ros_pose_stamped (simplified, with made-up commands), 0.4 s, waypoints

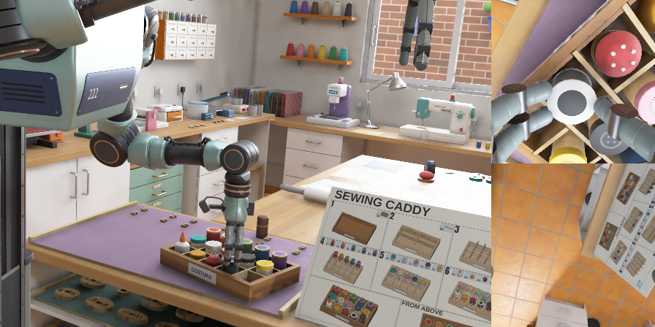R 624 3 1412, 0 0 -100, 0 100 0, 126, tips 0 -75 146, 12 74 147, -12 74 147. L 306 328 925, -1 1 -100, -22 98 2, 33, tips 0 25 145, 12 -25 146, -12 -24 146. Base. Camera 511 -1001 1436, -14 97 -21, 98 16 7
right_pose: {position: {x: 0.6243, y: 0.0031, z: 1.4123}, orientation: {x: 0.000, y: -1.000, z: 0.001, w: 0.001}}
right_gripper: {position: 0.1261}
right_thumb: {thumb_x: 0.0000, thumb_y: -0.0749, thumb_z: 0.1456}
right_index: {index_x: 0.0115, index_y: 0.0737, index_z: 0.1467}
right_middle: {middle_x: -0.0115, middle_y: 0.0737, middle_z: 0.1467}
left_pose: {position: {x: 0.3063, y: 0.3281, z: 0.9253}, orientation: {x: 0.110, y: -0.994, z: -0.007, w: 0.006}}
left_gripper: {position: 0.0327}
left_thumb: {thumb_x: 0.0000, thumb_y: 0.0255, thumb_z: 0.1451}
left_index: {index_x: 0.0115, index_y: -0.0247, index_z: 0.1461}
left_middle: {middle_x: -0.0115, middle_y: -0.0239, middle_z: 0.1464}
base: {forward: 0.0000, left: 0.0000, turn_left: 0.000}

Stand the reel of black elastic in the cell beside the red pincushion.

right_pose: {position: {x: 0.6246, y: 0.0030, z: 1.4121}, orientation: {x: 0.000, y: -1.000, z: 0.001, w: 0.001}}
right_index: {index_x: 0.0115, index_y: 0.0736, index_z: 0.1468}
right_middle: {middle_x: -0.0115, middle_y: 0.0736, middle_z: 0.1468}
left_pose: {position: {x: 0.3065, y: 0.3281, z: 0.9101}, orientation: {x: 0.111, y: -0.994, z: -0.010, w: 0.003}}
left_gripper: {position: 0.0179}
left_thumb: {thumb_x: 0.0000, thumb_y: 0.0225, thumb_z: 0.1451}
left_index: {index_x: 0.0115, index_y: -0.0227, index_z: 0.1461}
left_middle: {middle_x: -0.0115, middle_y: -0.0219, middle_z: 0.1464}
base: {forward: -0.0002, left: -0.0001, turn_left: 0.000}
